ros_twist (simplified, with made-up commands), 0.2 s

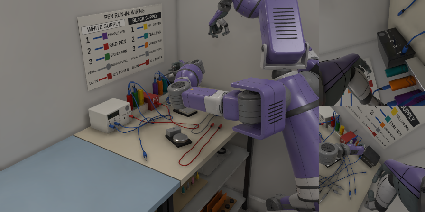R 598 -147 1158, -22 -27 -94, 90 30 -30, 13, tips 17 27 106, 18 67 107, 6 43 74, -10 40 66. L 781 55 971, 75 57 -34, -63 77 -12, 59, tips 16 7 123, 15 -90 125, 6 -43 74, -10 -40 66. Base. Camera -523 930 1456, 78 -48 -40, -54 -84 -5

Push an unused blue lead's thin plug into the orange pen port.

right_twist: {linear: {x: 0.000, y: 0.000, z: 0.000}, angular: {x: 0.00, y: 0.00, z: 0.00}}
right_gripper: {position: 0.013}
right_thumb: {thumb_x: 0.000, thumb_y: 0.000, thumb_z: 0.000}
right_index: {index_x: 0.000, index_y: 0.000, index_z: 0.000}
right_middle: {middle_x: 0.000, middle_y: 0.000, middle_z: 0.000}
right_ring: {ring_x: 0.000, ring_y: 0.000, ring_z: 0.000}
left_twist: {linear: {x: -0.152, y: -0.085, z: -0.039}, angular: {x: -0.56, y: 0.51, z: -0.62}}
left_gripper: {position: 0.054}
left_thumb: {thumb_x: 0.000, thumb_y: -0.024, thumb_z: 0.006}
left_index: {index_x: 0.000, index_y: 0.000, index_z: 0.000}
left_middle: {middle_x: 0.000, middle_y: 0.000, middle_z: 0.000}
left_ring: {ring_x: 0.000, ring_y: 0.000, ring_z: 0.000}
cmd_vel: {linear: {x: 0.000, y: 0.000}, angular: {z: 0.00}}
